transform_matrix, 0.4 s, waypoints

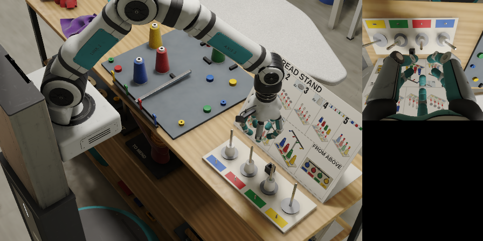R 501 -351 1023, 0 -1 -100, 79 61 -1, 44, tips 0 -29 147, 28 -9 147, 17 24 147, -18 24 147, -28 -9 146. Base. Camera -342 -1071 2259, 41 54 -74, 80 -60 0
matrix: -0.613 0.790 -0.004 0.501 0.790 0.613 -0.005 -0.351 -0.001 -0.007 -1.000 1.023; gripper: 0.044; thumb: 0.000 -0.029 0.147; index: 0.028 -0.009 0.147; middle: 0.017 0.024 0.147; ring: -0.018 0.024 0.147; little: -0.028 -0.009 0.146
base: 0.000 0.000 0.000

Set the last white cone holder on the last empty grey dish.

matrix: -0.618 0.786 0.000 0.541 0.786 0.618 0.002 -0.211 0.002 0.001 -1.000 1.007; gripper: 0.043
